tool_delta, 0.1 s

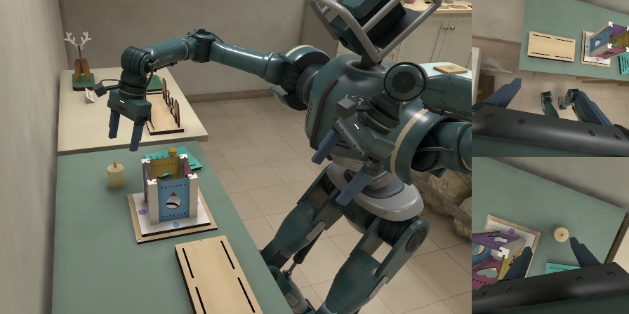R -264 515 940, -20 97 -15, -78 -7 62, 75. L 197 401 630, -44 90 -1, -21 -9 97, 110. Base. Camera 671, 3 50 86, 100 -6 0

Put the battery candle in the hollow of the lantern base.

R500519521505488488500 L500500500 B500500500
